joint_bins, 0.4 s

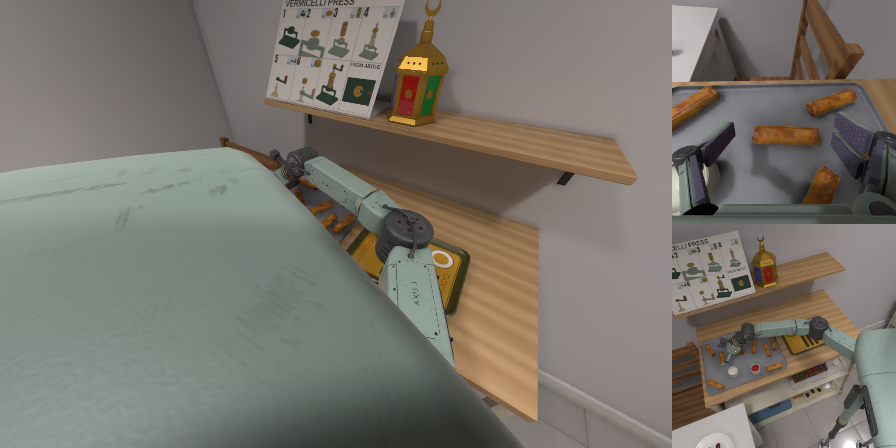R joints -41 88 -84 62 -93 45 -8, 391 802 58, -17 74 -65, 95 30 9, 114. Torso joints 618. Base. Head 58 42. Camera 200 71 514, 39 63 -67, 85 -53 0

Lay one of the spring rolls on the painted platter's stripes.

122 122 127 116 129 124 118 202 128 128 128 128 128 128
